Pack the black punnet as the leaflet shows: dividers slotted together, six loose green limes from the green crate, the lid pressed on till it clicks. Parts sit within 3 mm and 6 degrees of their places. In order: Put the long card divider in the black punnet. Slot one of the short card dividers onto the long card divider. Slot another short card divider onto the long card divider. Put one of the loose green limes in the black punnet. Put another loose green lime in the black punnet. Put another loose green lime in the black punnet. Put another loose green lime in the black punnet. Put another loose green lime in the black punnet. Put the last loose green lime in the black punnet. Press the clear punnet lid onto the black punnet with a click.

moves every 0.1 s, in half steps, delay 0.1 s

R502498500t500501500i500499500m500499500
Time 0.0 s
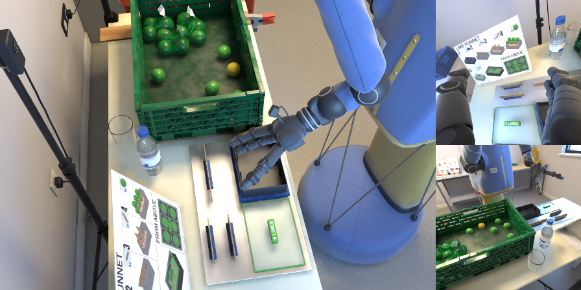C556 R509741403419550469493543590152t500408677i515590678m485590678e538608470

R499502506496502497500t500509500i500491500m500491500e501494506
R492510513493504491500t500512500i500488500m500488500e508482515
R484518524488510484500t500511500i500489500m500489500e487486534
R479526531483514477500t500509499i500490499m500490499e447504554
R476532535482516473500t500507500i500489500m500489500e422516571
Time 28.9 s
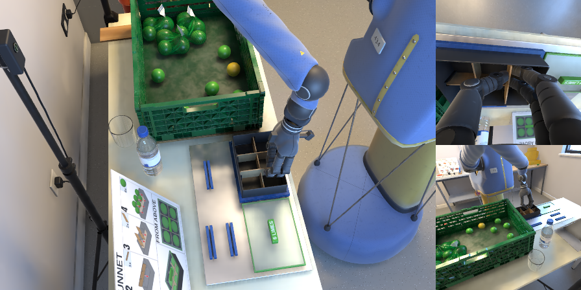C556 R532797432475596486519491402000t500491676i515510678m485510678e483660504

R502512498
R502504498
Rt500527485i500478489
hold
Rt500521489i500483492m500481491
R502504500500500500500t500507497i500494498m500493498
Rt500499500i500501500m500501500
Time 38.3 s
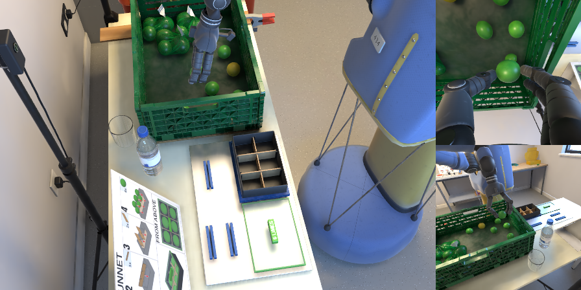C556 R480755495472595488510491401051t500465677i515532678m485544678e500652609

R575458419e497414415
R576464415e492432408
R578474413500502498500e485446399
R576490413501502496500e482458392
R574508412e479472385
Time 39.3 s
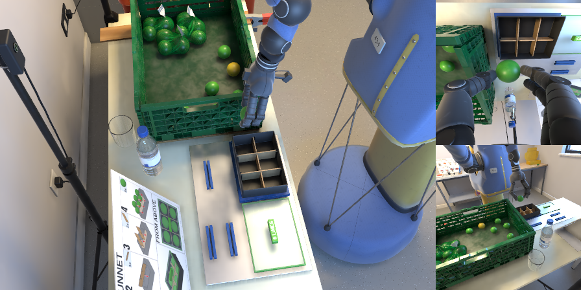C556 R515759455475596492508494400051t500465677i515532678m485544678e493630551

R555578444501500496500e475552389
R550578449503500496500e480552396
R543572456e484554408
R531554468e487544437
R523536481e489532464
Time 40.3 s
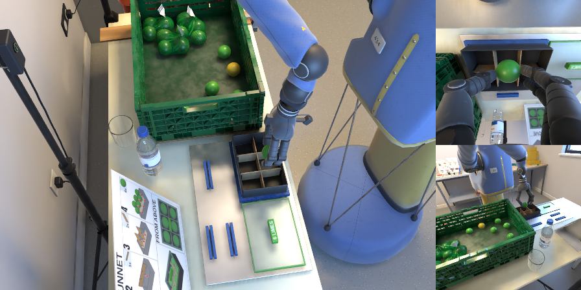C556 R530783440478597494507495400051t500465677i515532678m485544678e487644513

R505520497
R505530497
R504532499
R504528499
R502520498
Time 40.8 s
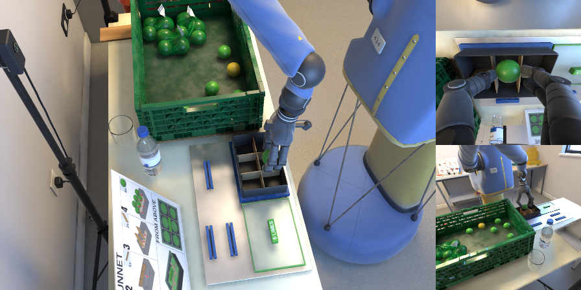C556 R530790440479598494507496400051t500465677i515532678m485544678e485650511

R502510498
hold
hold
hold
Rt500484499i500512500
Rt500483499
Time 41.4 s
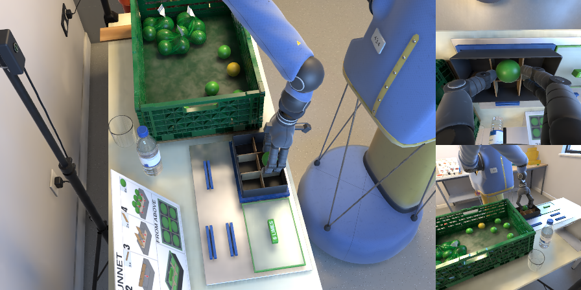C556 R530792440479598494507495400053t500463677i515533678m485544678e484653509

Rt500482499i500513500
Rt500494500i500509500
Rt500504500i500502500
Rt500507500i500498500
Rt500507500
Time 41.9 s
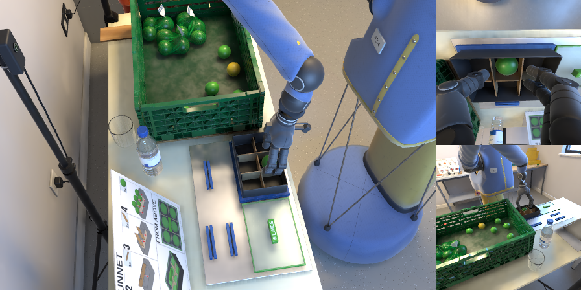C556 R530792440479598494507495400070t500452677i515545678m485544678e484653509

hold
hold
hold
hold
R502482500t500498500i500502500
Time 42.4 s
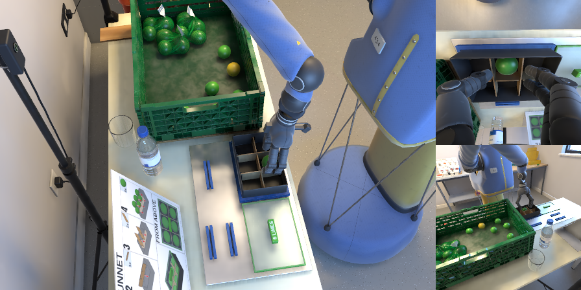C556 R530792440479598494507495400065t500456677i515543678m485544678e484653509

R497462504500498500500
R483442516500492502500e507456558
R465428529502484502500e507448588
R454416537501476504500e509446615
R449412541501472504500e511452627
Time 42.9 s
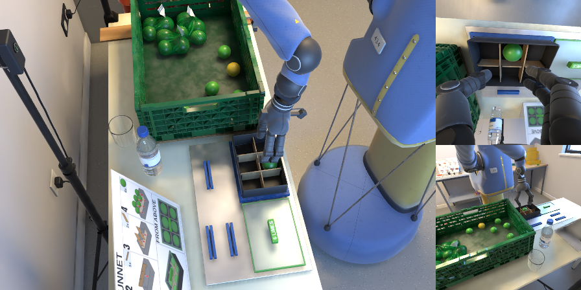C556 R524777445478597492518496402068t500454677i515545678m485544678e487641526

R447412544501470506500e516460634
R442416548503468509500e517468636
R435426553503466509500e521482637
R429434556505464507500e521494641
R426444559505464507500e521508637
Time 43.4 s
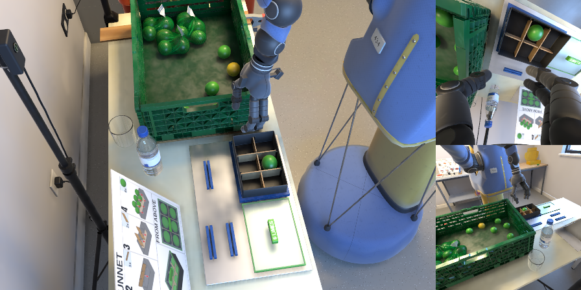C556 R507756458476596486547499412068t500454677i515545678m485544678e492633563

R426452559505462507500e524516629
R424460559507462507500e524520619
R422464561509464507500e523524609
R421470565509464505500e523530599
R419480564509464505500e523532589
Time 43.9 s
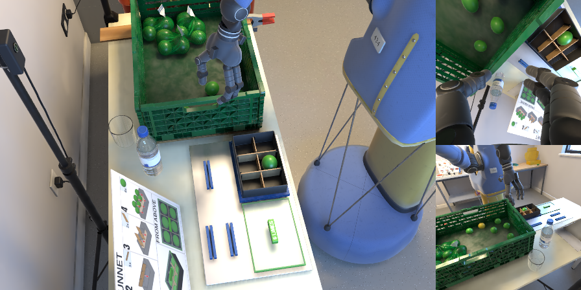C556 R488747473476596483572505431068t500454677i515545678m485544678e497637588

R417496564510464504500e519536576
R419518562512462502500
R433550552512464502500
R449576541512466502500
R468596525510468502500e479550505
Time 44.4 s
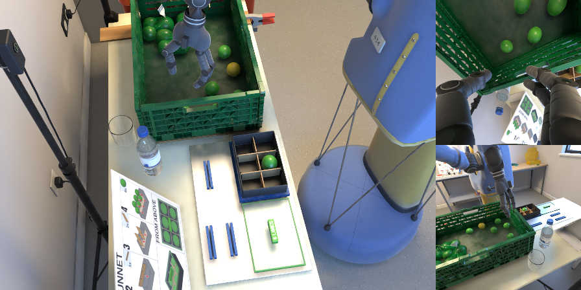C556 R467755490482597484592511463068t500454677i515545678m485544678e500650607

R484604512510470502500e473548492
R498598502508474501500e472546485
R505590497506478501500e474544486
R507566497504486501500e481534493
R509542497502492500500e486528496
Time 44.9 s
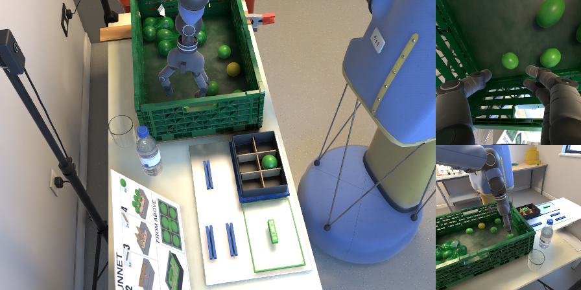C556 R464779492486598487598512484068t500454677i515545678m485544678e494658603

R506516499500496502500e496514501
R504506499
hold
hold
R501510496500506500500
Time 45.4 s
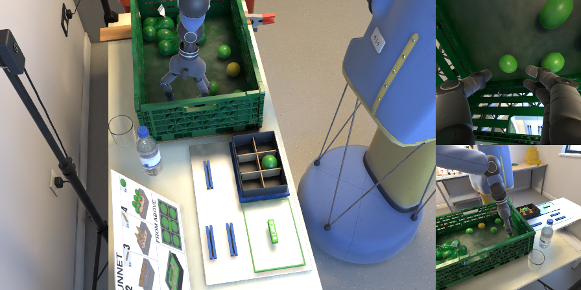C556 R465783491485598487598513487068t500454677i515545678m485544678e492661602

R497526493500512500500
R495542491500510500500
R493550491500506500500
R495544493e486524486
R497530495
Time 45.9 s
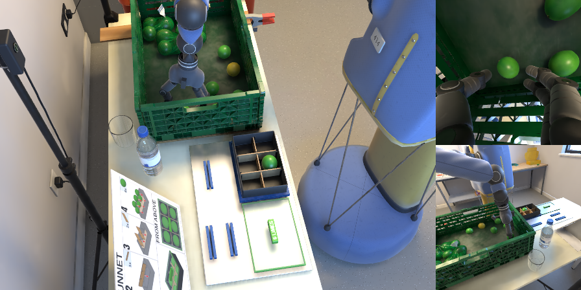C556 R463793490485598488597512480068t500454677i515545678m485544678e489666599

R500512498
R502502500
hold
hold
Rt500514500i500487500
hold
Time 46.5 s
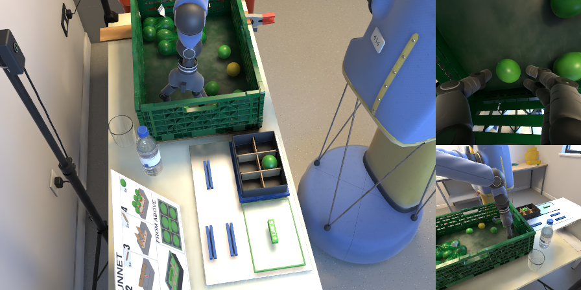C556 R463796490485598488597512480068t500454677i515545678m485544678e488667598

Ri500487500
hold
Rt500504500i500495499
Rt500505499i500492498
Rt500507499i500490497
Rt500508498i500488497
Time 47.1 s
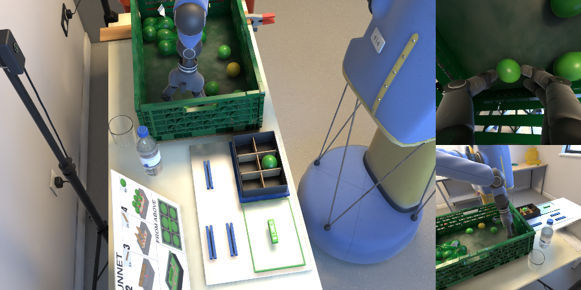C556 R463796490485598488597512480049t500467677i515533678m485544678e488668598

Rt500509498i500487497
Rt500510497i500486496
hold
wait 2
R506482501
R508462503500502500500
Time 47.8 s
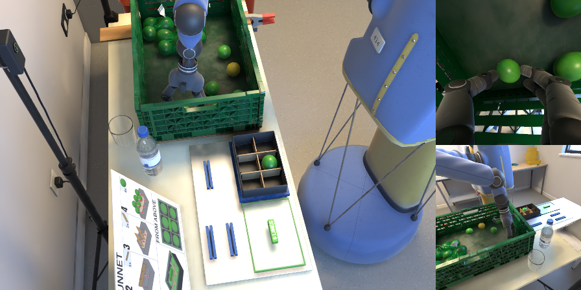C556 R463796490485598488597512480047t500468677i515532678m485544678e488668598

R510434504500504502500
R510412504498506502500e525460522
R512398504497510504500e530454527
R514390504495512505500e536454532
R518390501495516505500e534456530
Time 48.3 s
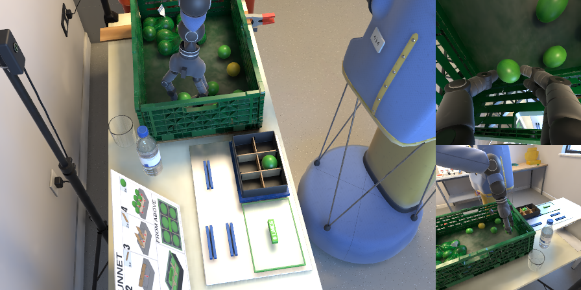C556 R465779491482598487596514475047t500468677i515532678m485544678e493659603

R523392494493516505500e531458521
R540404476495518503500e520454499
R557418458495518503500e512450476
R572440440495518503500e501448454
R582460432496520501500e492450432
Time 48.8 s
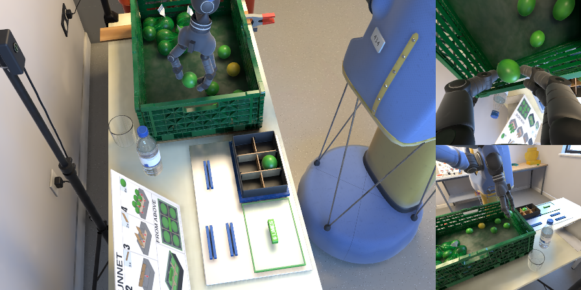C556 R473753487476596484590516460047t500468677i515532678m485544678e500646604

R584480426498520498500e483454412
R582494426499518496500e483460402
R583510424501518494500
R580526427503520494500
R571546434503518492500
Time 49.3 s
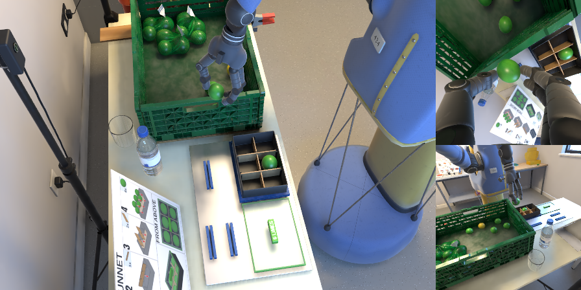C556 R496750467474596488581515443047t500468677i515532678m485544678e495631571

R563564443503518492500e469514384
R551580455503516492500e468532392
R542590464505516493500e464546403
R530592476505514493500e464558421
R519584485503510494500e471558441
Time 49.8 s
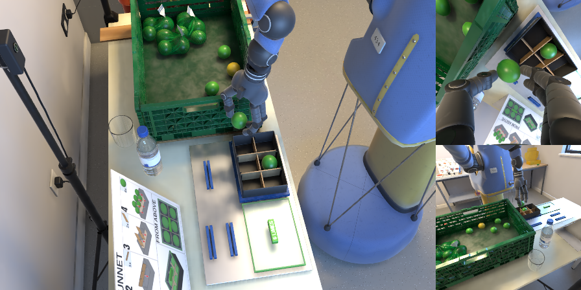C556 R509767455478597496572513432047t500468677i515532678m485544678e489636546

R511562492501506496500
R509538495500504500500
R507516497500502500500
hold
hold
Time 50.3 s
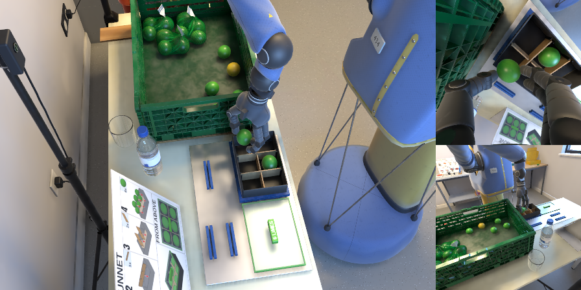C556 R511783453480598499568513428047t500468677i515532678m485544678e484646535

R502508500
R502518500
R502524500
R502524500
R502522500
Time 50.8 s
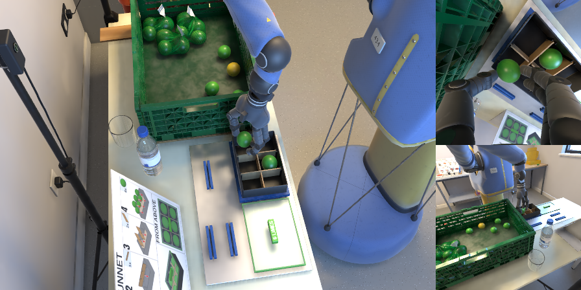C556 R511786453481598499568512428047t500468677i515532678m485544678e482649535

R504518501
R502508498
R502500498500500502500
hold
hold
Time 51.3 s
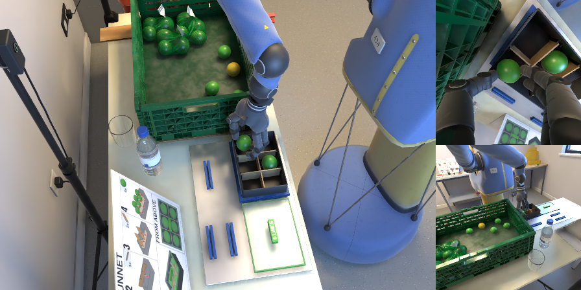C556 R511790453480598499568513428047t500468677i515532678m485544678e481652533

Rt500487500i500511500
Rt500483500i500512500
Rt500483500i500513500
R502498498i500510500
Rt500499500i500503500
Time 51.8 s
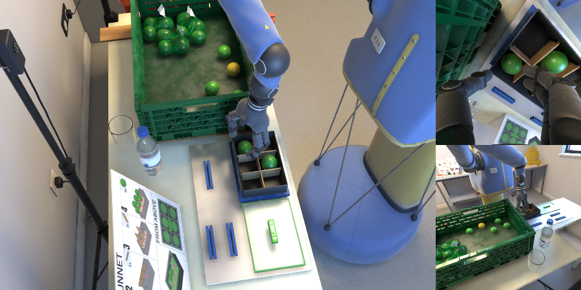C556 R511790453480598499568513428066t500454677i515541678m485544678e481652533

Rt500504500i500499500
Rt500505500
hold
hold
Rt500501500
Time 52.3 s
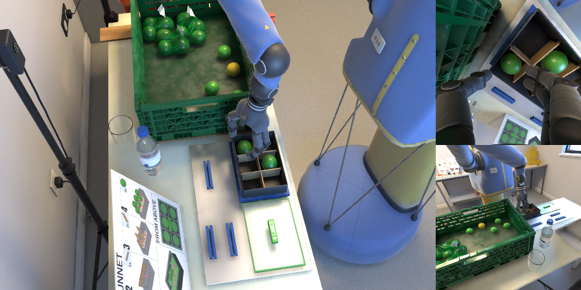C556 R511790453480598499568513428066t500455677i515543678m485544678e481652533

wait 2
R502482500t500498500i500501500
R502464500e509474518
R502438502498494500500e519458533
R501418504498488502500i500501500e522448552
R498402510497482504500e528444567
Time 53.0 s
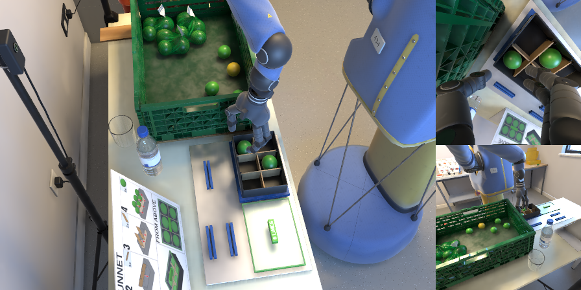C556 R511781454480598497570512430068t500454677i515544678m485544678e483646537

R498396510495480505500e533442576
R496392512495476505500e537444585
R498394514495474505500e539450589
R493396521497474506500e540460595
R487400530499474506500e541468603
